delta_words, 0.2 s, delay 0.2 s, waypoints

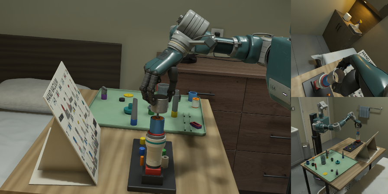R 64 345 1070, 0 100 0, -84 0 -54, 41, tips 15 18 124, 24 73 126, 6 73 125, -10 42 56, -22 42 51. Base. Camera 615, 2 31 95, 100 -7 0

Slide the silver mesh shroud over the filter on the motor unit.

R right 1 down 12 away 1 close 14t501509499i500495499m500496499r500500500l501499500 B500500500
